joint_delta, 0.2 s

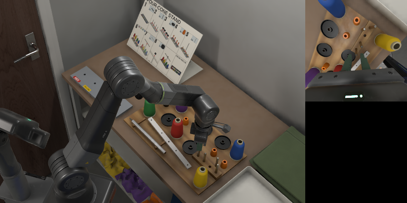R joints 47 39 83 0 58 40, 363 -421 110, 0 0 -100, -100 -5 0, 26. Torso joints 418. Base. Camera -595 -490 1469, 63 18 -76, 28 -96 1

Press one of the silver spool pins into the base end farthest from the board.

R500523515500462500500 B500500500
